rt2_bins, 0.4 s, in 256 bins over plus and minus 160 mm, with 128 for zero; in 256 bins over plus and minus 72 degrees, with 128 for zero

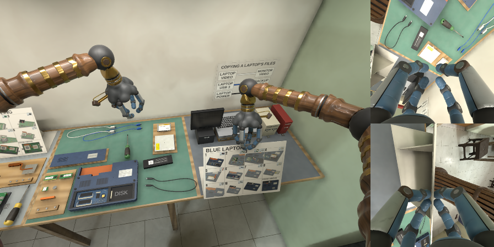R 612 -298 255, -50 -7 -86, -70 62 36, 14, tips 0 -17 177, 17 1 176, 1 16 176, -16 -1 176. L 720 253 393, 12 -13 -98, 1 99 -13, 31, tips 0 25 179, 25 0 179, 0 -25 179, -25 0 179. Base. Camera 119 1 952, 68 0 -73, 0 -100 0

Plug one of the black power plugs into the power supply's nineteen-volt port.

0 129 128 128 128 128 128 209 128 124 129 133 128 129 128 134 130 123 129 129 128 128 128 128 128 128 214 128 128 128 128 128 128 128 128 128 128 128 128 128 128 128
